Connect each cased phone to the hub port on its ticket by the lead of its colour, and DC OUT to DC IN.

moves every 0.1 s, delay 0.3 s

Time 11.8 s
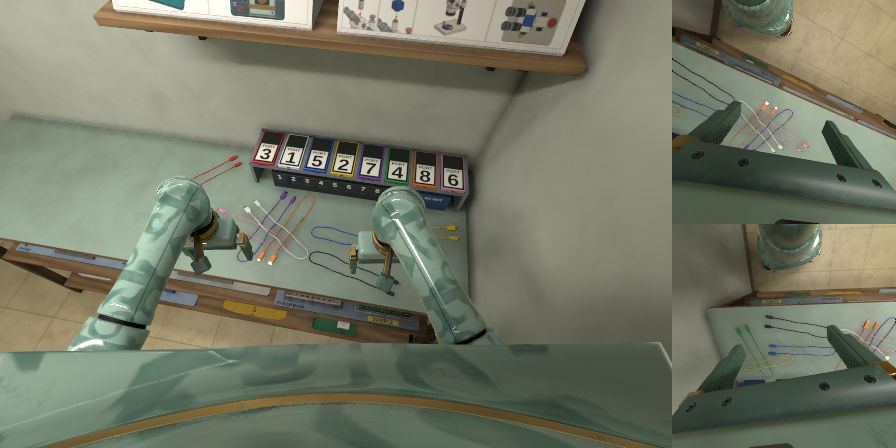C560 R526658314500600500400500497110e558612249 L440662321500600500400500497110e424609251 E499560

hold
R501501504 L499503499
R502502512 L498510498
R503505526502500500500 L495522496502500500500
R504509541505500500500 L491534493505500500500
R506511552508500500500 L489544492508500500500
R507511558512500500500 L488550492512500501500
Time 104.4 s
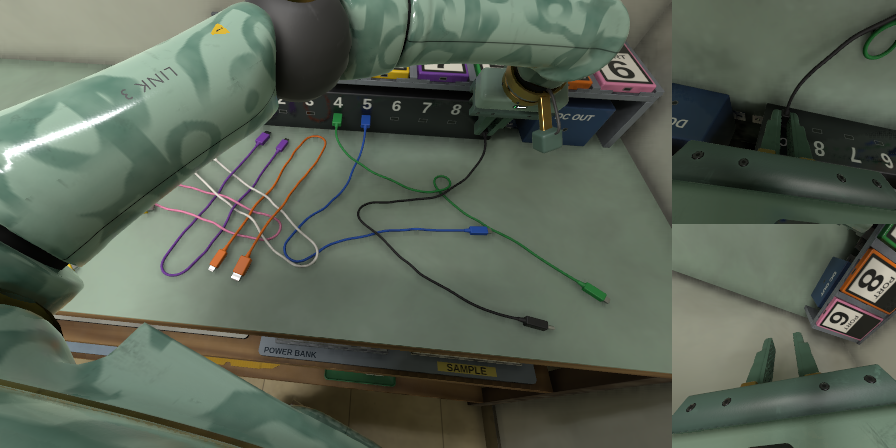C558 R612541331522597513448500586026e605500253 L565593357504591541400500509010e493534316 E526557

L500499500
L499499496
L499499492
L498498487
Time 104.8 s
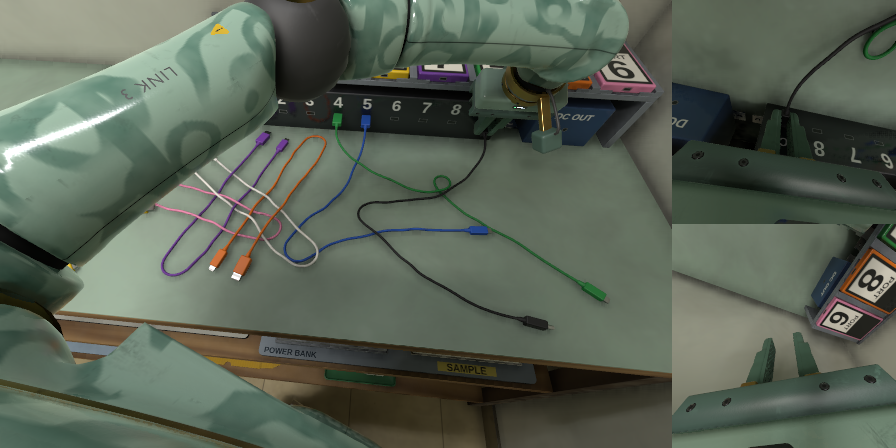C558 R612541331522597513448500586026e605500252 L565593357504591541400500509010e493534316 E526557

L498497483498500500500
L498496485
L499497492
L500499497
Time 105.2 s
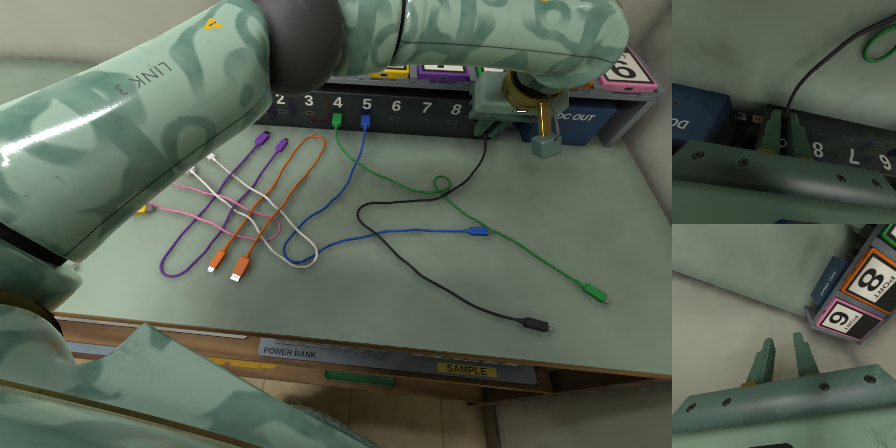C558 R612541331522597513448500586026e605500252 L565593354504591542400501509010e491533317 E526557

L500499498
hold
hold
L499500502
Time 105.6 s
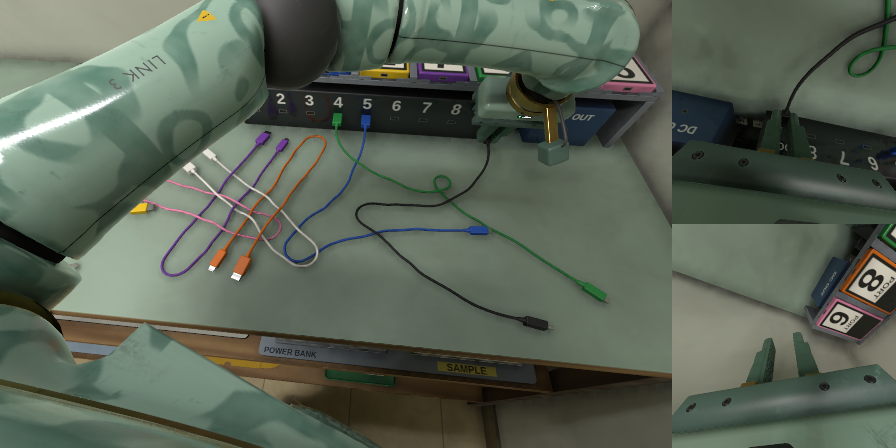C558 R612541331522597513448500586026e605500252 L565592351504591541400501509010e491532317 E526557

L499501504501500501500
L500501506
L501500507502500500500
L501499508
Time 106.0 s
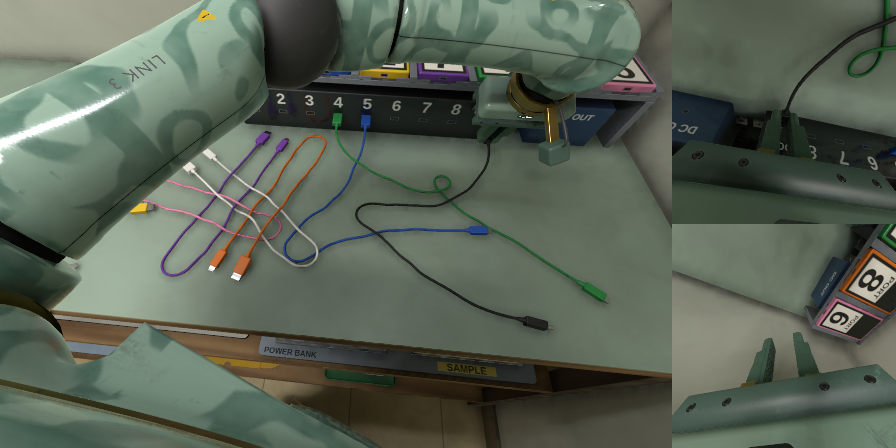C558 R612541331522597513448500586026e605500252 L565592352504591542400500509010e491533317 E526557

L500499510502500500500
L500500509
L500498510503500499500
L500498510504500499500
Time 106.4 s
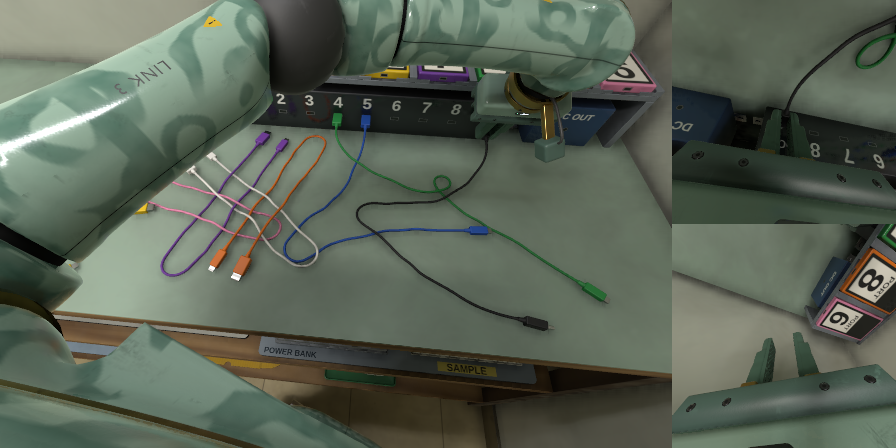C558 R612541331522597513448500586026e605500252 L565592355503590543400500509010e492534317 E526557

L501498511505500499500
L501498509503500500500
L500498506500500500500
L500497503499500499500
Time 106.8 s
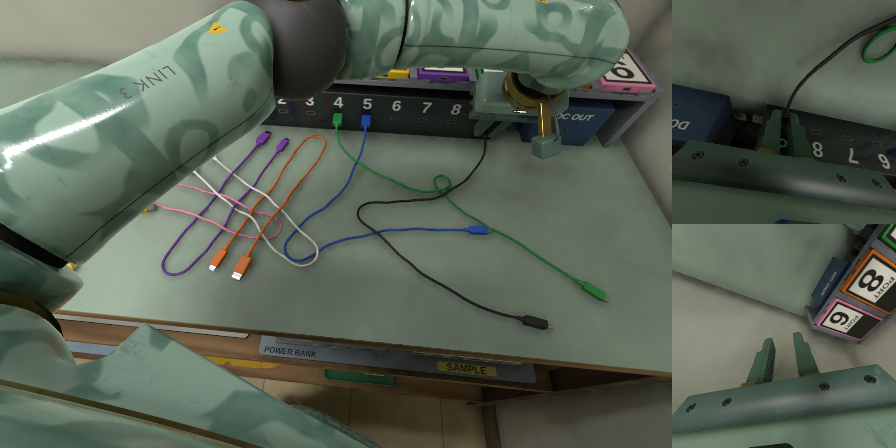C558 R612541331522597513448500586026e605500253 L565593357504590544400500509010e493535316 E526557

L499497500499500499500
L499497499499500500500
hold
hold
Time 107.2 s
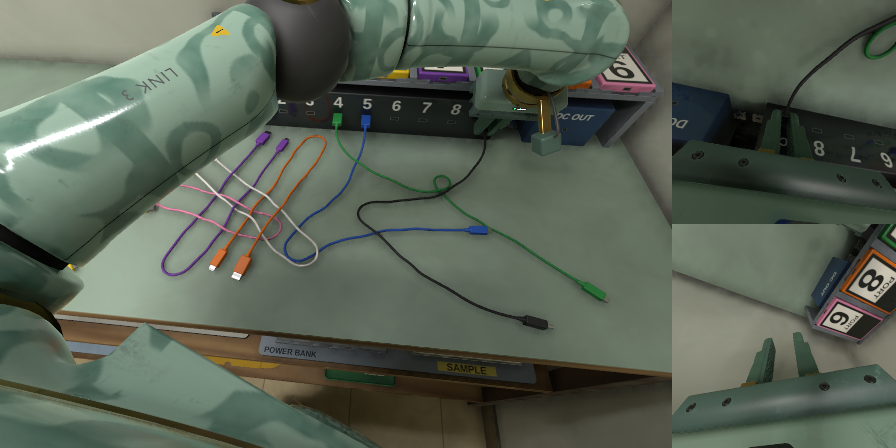C558 R612541331522597513448500586026e605500252 L565592356504591542400500509010e493534316 E526557

hold
L500497499
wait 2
L499497496
L499497492
L498497487
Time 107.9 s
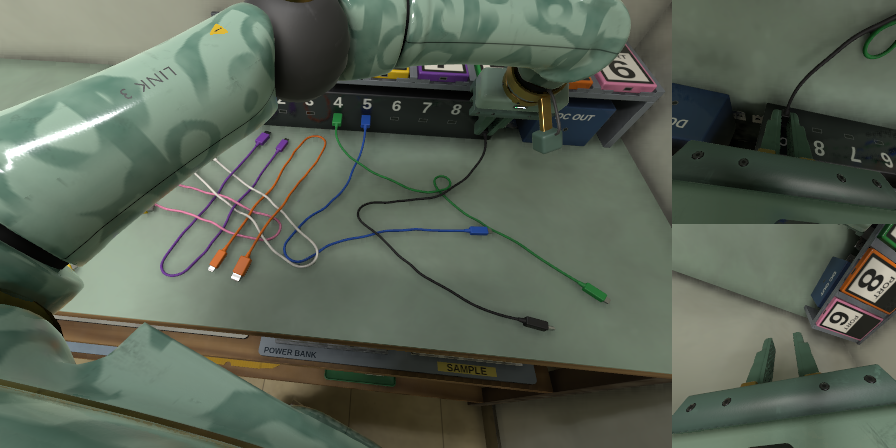C558 R612541331522597513448500586026e605500252 L565592356503591541400500509010e493535316 E526557

L498496483
L498496483
L498498489499500500500
L499500495
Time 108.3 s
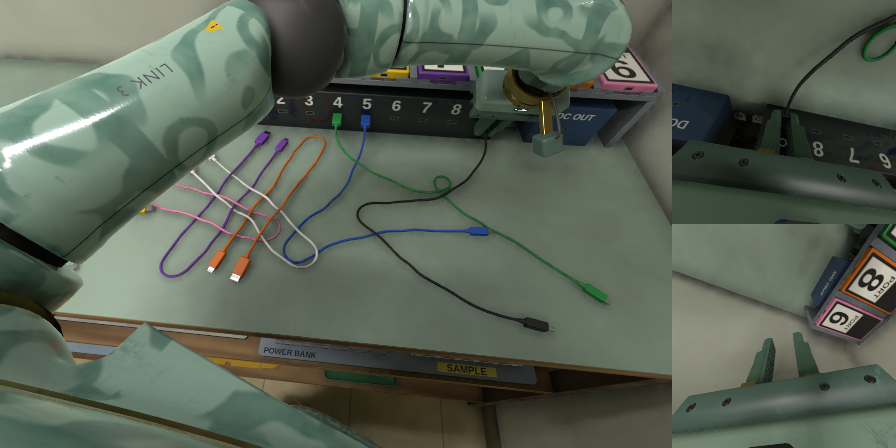C558 R612541331522597513448500586026e605500252 L565592354504591542400500509010e491533317 E526557

hold
hold
hold
hold
